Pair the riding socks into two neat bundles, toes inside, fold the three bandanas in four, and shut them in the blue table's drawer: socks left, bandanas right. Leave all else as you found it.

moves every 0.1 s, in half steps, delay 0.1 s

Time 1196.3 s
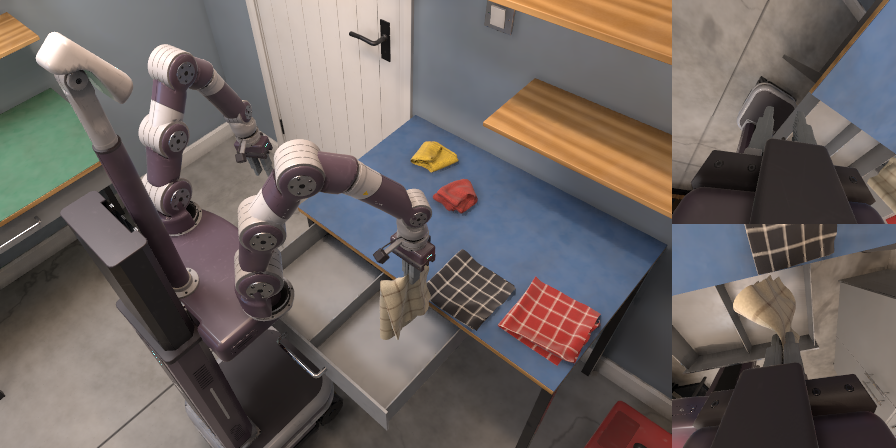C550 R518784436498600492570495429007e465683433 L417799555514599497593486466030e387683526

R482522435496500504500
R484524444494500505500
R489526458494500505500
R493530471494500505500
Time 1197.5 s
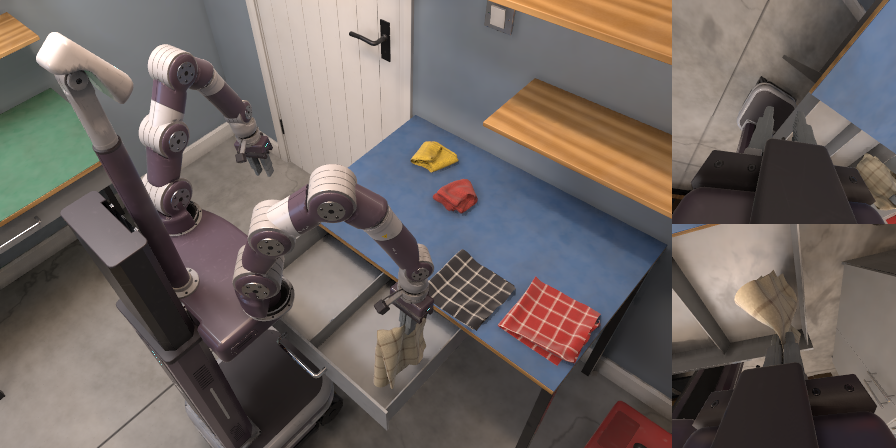C550 R515809419492599488571497429007e481695428 L417799555514599497593486466030e387683526

R497512500
hold
R497498500
hold
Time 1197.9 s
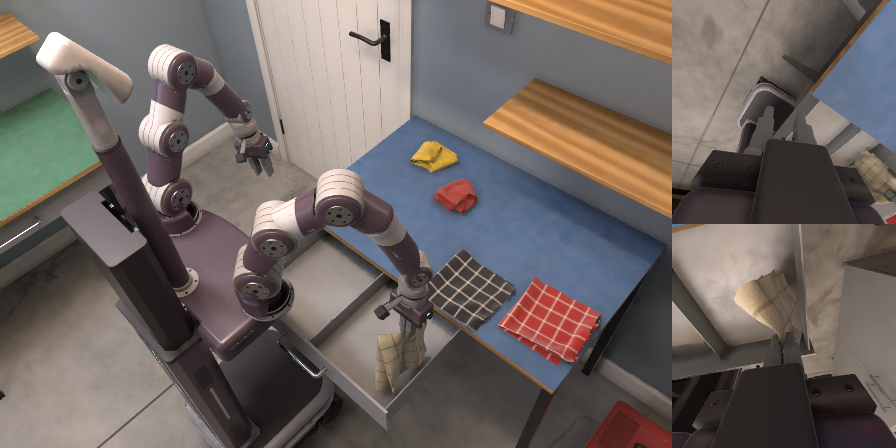C550 R515812419492599488571497429007e482696428 L417799555514599497593486466030e387683526

hold
hold
hold
hold
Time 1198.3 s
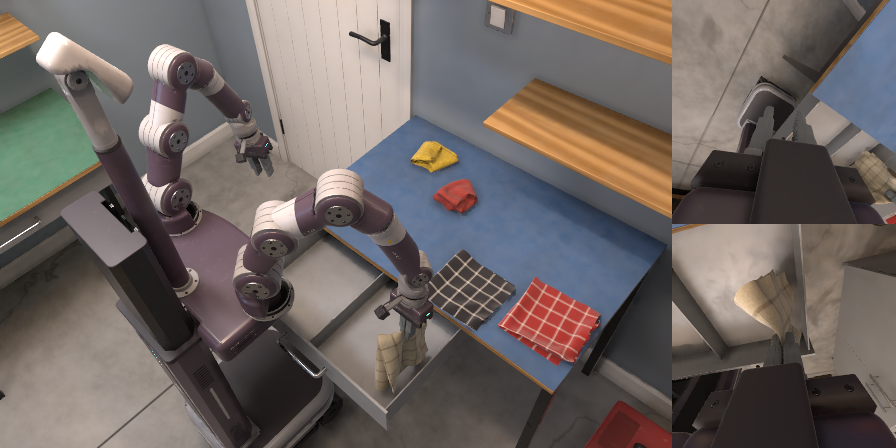C550 R515812419492599488571497429007e482696428 L417799555514599497593486466030e387683526

hold
hold
hold
hold
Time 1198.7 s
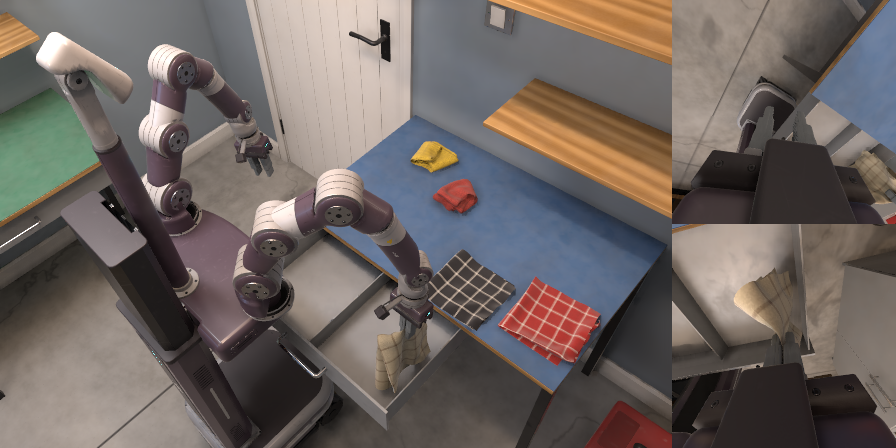C550 R515812419492599488571497429007e482696428 L417799555514599497593486466030e387683526

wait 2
R502506496
R506516492
R509526492
R507530493
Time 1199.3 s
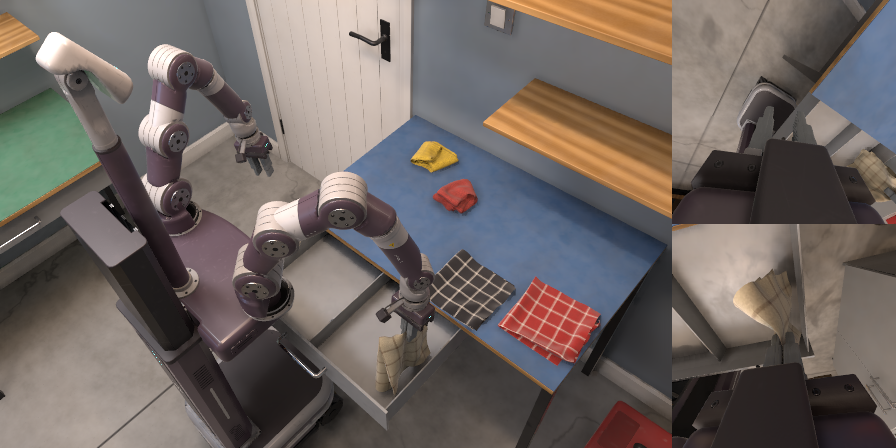C550 R516816418492599488571497429007e485699427 L417799555514599497593486466030e387683526

R501530499
R497530503
R490530509
R482530513
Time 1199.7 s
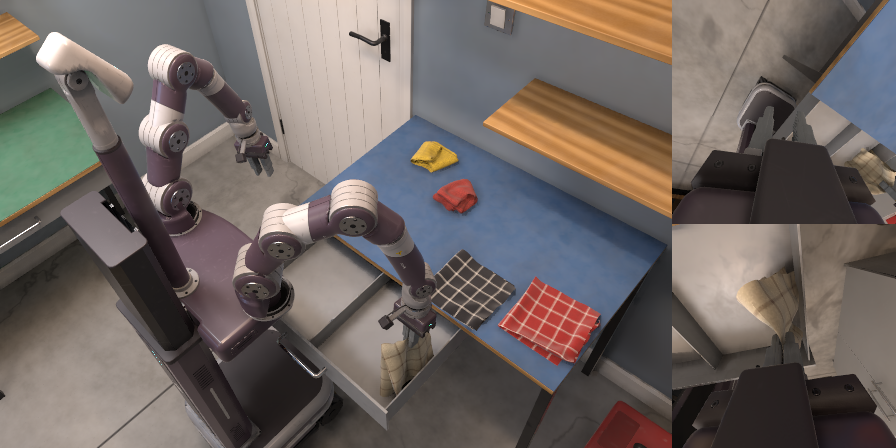C550 R516823419492599488571497429007e489704427 L417799555514599497593486466030e387683526

R482528516500500497500
R481526518
R482526516496500496500
R481526515495498494500
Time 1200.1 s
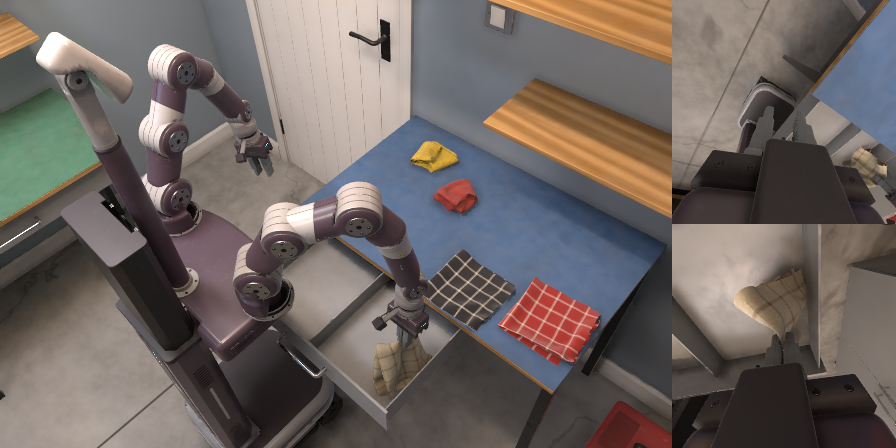C550 R512830422494599486570495429007e491707430 L417799555514599497593486466030e387683526

R482524516495498494500
R482522516495500494500
R481524518495500494500
R479524516495500494500
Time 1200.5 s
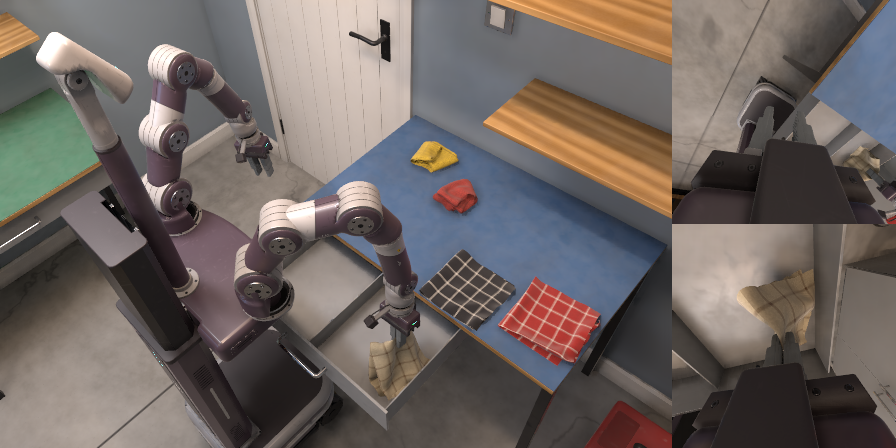C550 R509835426498598482571489430007e490712434 L417799555514599497593486466030e387683526

R479522516495500494500
R481522518495498494500
R481524518496498496500
R481524518
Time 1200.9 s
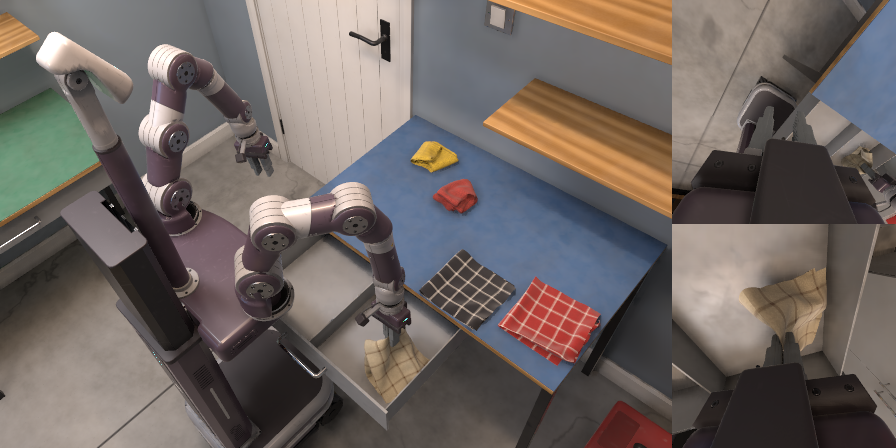C550 R505841430502598478571483431007e486718439 L417799555514599497593486466030e387683526

R481524518500500497500
R481524518
R479522519
R479524519
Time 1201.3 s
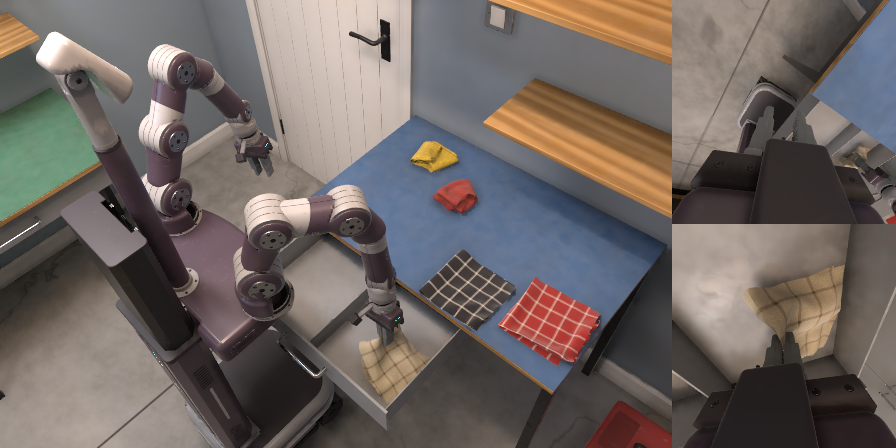C550 R501847434503597478570482431007e484723443 L417799555514599497593486466030e387683526

R481524518
R481524518
R479524519
R479524519
